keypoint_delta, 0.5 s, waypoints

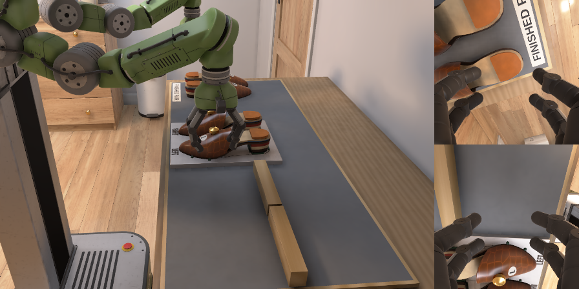R 0 439 815, 0 100 1, -99 0 -17, 59, tips 18 -38 147, 18 38 146, -18 38 146, -18 -38 146. L -88 437 1496, 0 100 0, -95 0 30, 61, tips 19 38 146, 18 -38 146, -18 -39 147, -18 38 147. Base. Camera 565, 0 48 88, 100 -1 0

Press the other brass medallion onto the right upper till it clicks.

R501502485505499496496499500t500500500m500500500r500499500 L500500500504500499496500502t500500500i500500500m500500500r500500500 B500500500
